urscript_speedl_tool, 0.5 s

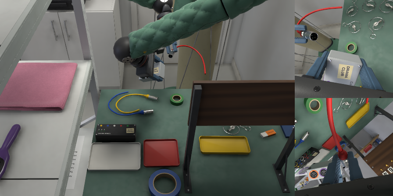R 93 671 980, 17 61 -77, 87 -47 -18, 18. L 40 698 877, 55 74 38, -8 50 -86, 60. Camera 924, -1 69 72, 100 1 0

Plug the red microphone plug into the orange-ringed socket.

speedl(in_tool([-0.002, -0.031, -0.051, 0.18, 0.34, -0.67]), a=5) # right
rq_move(254) # right
speedl(in_tool([0.090, -0.066, 0.006, -0.19, 0.20, -0.48]), a=5) # left
rq_move(140) # left
